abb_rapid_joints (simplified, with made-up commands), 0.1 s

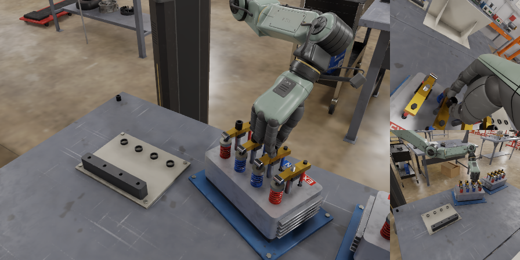R joints 10 50 51 -38 -91 72, 776 -241 197, -1 -3 -100, 7 -100 3, 0, tips 12 42 148, 28 68 150, 8 54 84, -13 51 74. Torso joints 758. Base. Camera 1205 -687 703, -69 39 -61, 50 87 -1
MoveAbsJ [9.5,50.1,51.5,-37.8,-91.0,72.0], v10, fine, tool0;
g_MoveTo 0.1;
Set_thumb [11.6,41.8,148.1];
Set_index [27.8,68.5,150.1];
Set_middle [8.2,53.6,84.0];
Set_ring [-13.5,50.6,74.4];
Set_torso [757.9];
Set_base [0.0,0.0,0.0];

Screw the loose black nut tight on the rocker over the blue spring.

MoveAbsJ [9.5,50.1,51.6,-37.8,-91.1,72.0], v10, fine, tool0;
g_MoveTo 0.0;
Set_thumb [22.6,48.8,146.1];
Set_index [22.8,61.5,148.1];
Set_middle [8.2,53.5,83.1];
Set_ring [-13.4,50.6,74.6];
